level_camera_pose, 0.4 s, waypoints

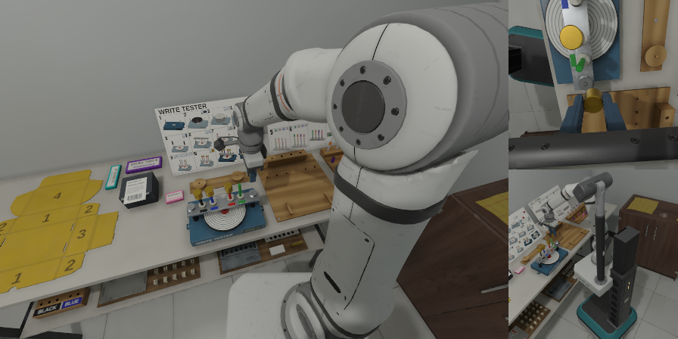R -10 489 426, 0 100 0, -27 0 96, 25. Base. Camera 1544, 0 74 68, 100 0 0
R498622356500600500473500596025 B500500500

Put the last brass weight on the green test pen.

R492617351500600500473500596017
